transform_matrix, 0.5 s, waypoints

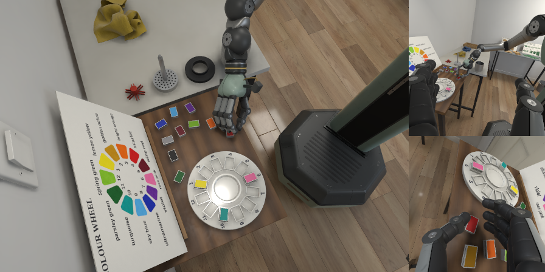R 508 -338 48, 59 55 -59, 80 -31 51, 20, tips 0 -20 145, 23 18 146, 0 18 146, -23 18 147. L 515 87 327, -24 -97 -7, -97 23 10, 126, tips 0 76 145, 23 -74 147, 0 -74 147, -23 -74 147. Camera 788 -184 748, -27 -26 -93, -69 72 0
right matrix: -0.098 0.804 0.586 0.508 0.773 -0.309 0.554 -0.338 0.627 0.508 -0.591 0.048; gripper: 0.020; thumb: 0.000 -0.020 0.145; index: 0.023 0.018 0.146; middle: 0.000 0.018 0.146; ring: -0.023 0.018 0.147
left matrix: 0.080 -0.968 -0.236 0.515 -0.091 0.228 -0.969 0.087 0.993 0.100 -0.070 0.327; gripper: 0.126; thumb: 0.000 0.076 0.145; index: 0.023 -0.074 0.147; middle: 0.000 -0.074 0.147; ring: -0.023 -0.074 0.147

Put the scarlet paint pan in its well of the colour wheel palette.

right matrix: -0.098 0.804 0.586 0.508 0.773 -0.310 0.554 -0.338 0.627 0.507 -0.591 0.026; gripper: 0.010; thumb: 0.000 -0.015 0.145; index: 0.023 0.013 0.146; middle: 0.000 0.013 0.146; ring: -0.023 0.013 0.147
left matrix: 0.080 -0.969 -0.236 0.516 -0.091 0.228 -0.969 0.087 0.993 0.099 -0.070 0.327
